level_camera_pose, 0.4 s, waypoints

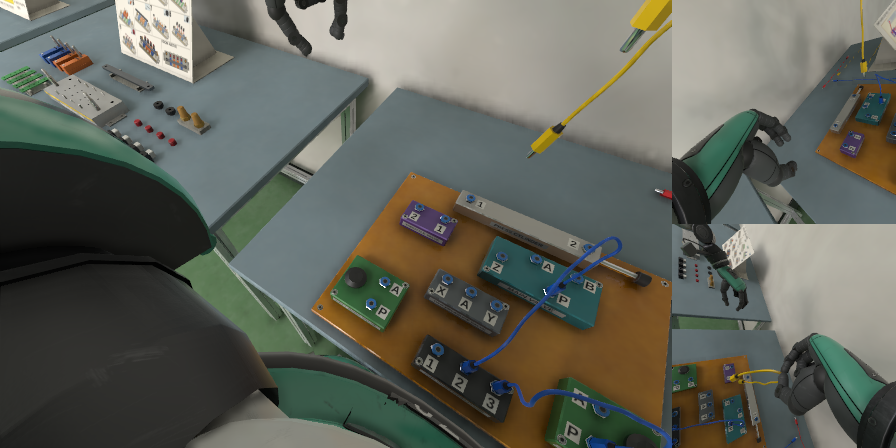R 229 -42 209, -1 100 3, -22 -3 97, 0, tips 18 39 107, 19 53 108, 7 44 66, -10 41 59, -21 40 54. L -31 181 424, 30 95 -6, -89 25 -37, 31, tips 15 -24 124, 24 -70 125, 6 -70 125, -10 -40 66, -21 -39 60. Base. Head 35 52. Camera 1316, -4 83 55, 100 5 0
R557490302499600503478497597000t500500500i500500500m500500500r500500500l500500500 L492545356530595494411525463031t500500500i500500500m500500500r500500500l500500500 B500500500 E500500

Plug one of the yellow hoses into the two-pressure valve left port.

R548484302497600503473496596000t500504498i501497498l500501499 E499499
